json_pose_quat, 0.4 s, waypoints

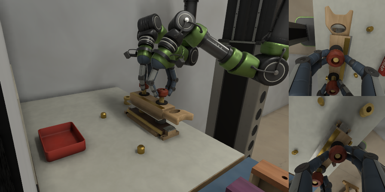R 423 -130 993, 0 0 -100, -79 -61 0, 33, tips 0 -25 144, 12 25 146, -12 25 146. L 432 -23 993, 0 0 -100, 100 -7 0, 33, tips 0 24 144, 12 -25 146, -12 -26 146. Base. Camera 884 429 1203, -60 -73 -34, -78 63 2
{"right": {"position": [0.423, -0.130, 0.993], "rotation": [0.001, 0.898, -0.440, -0.001], "gripper": 0.033, "thumb": [0.000, -0.025, 0.144], "index": [0.012, 0.025, 0.146], "middle": [-0.012, 0.025, 0.146]}, "left": {"position": [0.432, -0.023, 0.993], "rotation": [0.001, -0.732, -0.681, 0.000], "gripper": 0.033, "thumb": [0.000, 0.024, 0.144], "index": [0.012, -0.025, 0.146], "middle": [-0.012, -0.026, 0.146]}, "base": [0.000, 0.000, 0.000]}

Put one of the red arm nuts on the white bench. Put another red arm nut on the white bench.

{"right": {"rotation": [-0.003, 0.930, -0.367, 0.001], "gripper": 0.019, "thumb": [0.000, 0.000, 0.134], "index": [0.012, 0.005, 0.140], "middle": [-0.012, 0.004, 0.139]}, "left": {"position": [0.432, -0.023, 0.994], "rotation": [0.001, -0.676, -0.737, 0.001], "gripper": 0.019, "thumb": [0.000, 0.001, 0.135], "index": [0.012, -0.006, 0.140], "middle": [-0.012, -0.005, 0.140]}, "base": [-0.001, 0.000, 0.000]}
